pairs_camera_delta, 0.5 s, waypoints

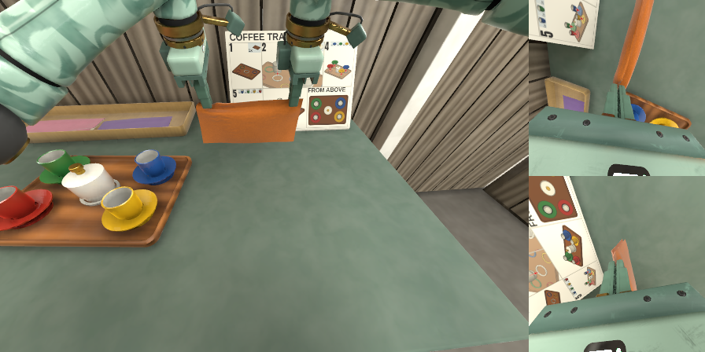R 68 -179 411, -1 48 87, 8 87 -48, 2. L -130 -169 396, -1 47 89, 8 88 -46, 2. Base. Head -6 46. Camera 344, 0 -70 -72

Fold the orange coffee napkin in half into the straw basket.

R: position x=-16 y=-48 z=+37 rotation rx=+4.0 ry=-0.5 rz=-0.4 grip=+2 | L: position x=-16 y=-44 z=+36 rotation rx=+3.9 ry=-1.3 rz=-0.4 grip=+2 | base forward=+0 left=+0 turn_left=+0.0 | head pan=+0.1 tilt=+0.0
